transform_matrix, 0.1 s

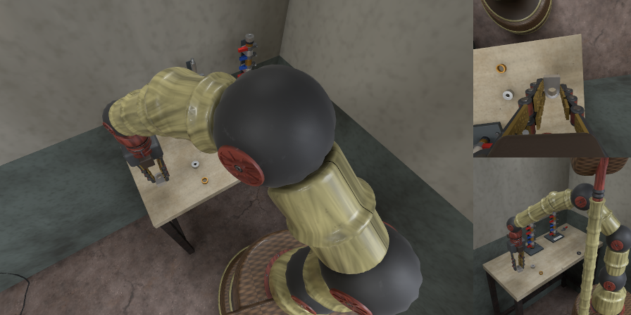R 433 339 837, 0 1 -100, -21 98 1, 28. Base. Camera 41 177 1502, 51 -13 -85, -25 -97 0
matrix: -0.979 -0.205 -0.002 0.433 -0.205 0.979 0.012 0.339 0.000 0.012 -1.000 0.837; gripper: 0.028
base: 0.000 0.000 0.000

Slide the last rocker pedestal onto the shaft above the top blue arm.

matrix: -0.991 0.134 0.004 0.456 0.134 0.991 0.006 0.323 -0.003 0.006 -1.000 0.879; gripper: 0.017
